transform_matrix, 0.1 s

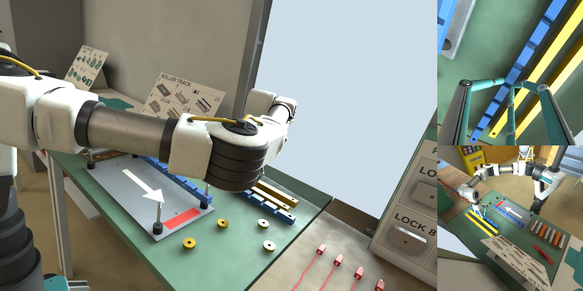R 630 -254 17, 0 0 -100, 99 16 0, 10, tips 0 -21 198, 1 6 198, -6 6 196. Base. Camera 78 -716 453, 62 68 -38, 77 -62 16
matrix: -0.164 0.987 0.002 0.630 0.987 0.164 0.002 -0.254 0.001 0.002 -1.000 0.017; gripper: 0.010; thumb: 0.000 -0.021 0.198; index: 0.001 0.006 0.198; middle: -0.006 0.006 0.196
base: 0.000 0.000 0.000

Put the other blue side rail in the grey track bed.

matrix: -0.163 0.987 0.002 0.630 0.987 0.163 0.002 -0.254 0.001 0.003 -1.000 0.060; gripper: 0.040; thumb: 0.000 0.013 0.185; index: -0.027 -0.027 0.176; middle: 0.025 -0.014 0.178
